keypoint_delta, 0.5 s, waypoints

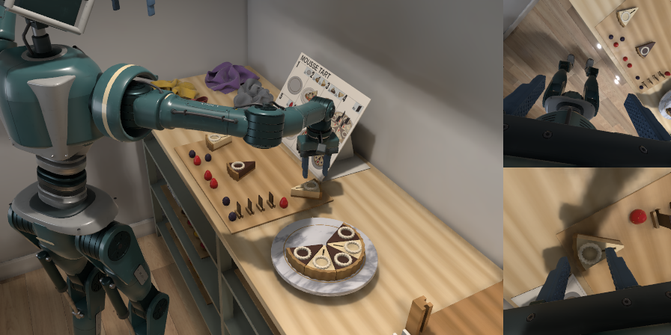R 184 825 1170, 0 100 -1, -98 -1 -20, 50. L -333 408 1381, 0 100 0, 90 0 -43, 110. Base. Camera 928, 0 57 82, 100 0 0

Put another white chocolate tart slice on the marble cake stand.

R495529518501500499500500502 L500500500
